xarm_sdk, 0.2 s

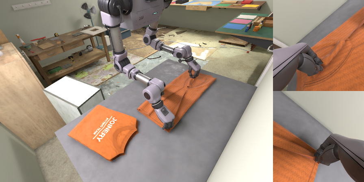R 424 -254 30, -1 0 -100, 100 0 -1, 0, tips 12 40 125, 21 51 126, 5 54 127, -11 48 122, -29 50 110. L 310 251 36, -2 0 -100, -100 0 2, 0, tips 15 -38 124, 21 -51 126, 5 -49 126, -11 -48 122, -29 -50 110. Base. Camera 683 -672 696, -59 50 -64, 70 71 -10
right.set_servo_cartesian([423.7, -254.4, 30.4, -179.3, 0.1, 89.8])
right.set_gripper_position(0)
right.move_thumb(11.8, 39.6, 124.8)
right.move_index(20.8, 51.4, 125.9)
right.move_middle(5.0, 54.0, 126.7)
right.move_ring(-10.9, 48.4, 121.9)
right.move_little(-28.7, 49.9, 109.7)
left.set_servo_cartesian([309.5, 251.5, 36.3, 179.1, 0.1, -90.1])
left.set_gripper_position(0)
left.move_thumb(14.6, -37.7, 124.3)
left.move_index(20.7, -50.7, 125.7)
left.move_middle(5.0, -48.9, 125.9)
left.move_ring(-10.9, -48.3, 122.1)
left.move_little(-28.6, -49.6, 109.5)
base.move(0.0, 0.0, 0.0)

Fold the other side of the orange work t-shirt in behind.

right.set_servo_cartesian([422.1, -254.7, 30.0, -177.6, 0.2, 89.8])
right.set_gripper_position(222)
right.move_thumb(14.8, 21.7, 124.2)
right.move_index(22.8, 70.5, 126.0)
right.move_middle(5.0, 72.1, 125.6)
right.move_ring(-13.4, 76.8, 123.4)
right.move_little(-33.8, 73.7, 110.3)
left.set_servo_cartesian([308.6, 251.7, 36.0, 177.3, 0.2, -90.1])
left.set_gripper_position(214)
left.move_thumb(15.1, -23.0, 123.6)
left.move_index(22.7, -71.0, 125.8)
left.move_middle(5.0, -71.8, 125.8)
left.move_ring(-13.4, -76.2, 123.5)
left.move_little(-33.3, -72.4, 110.2)
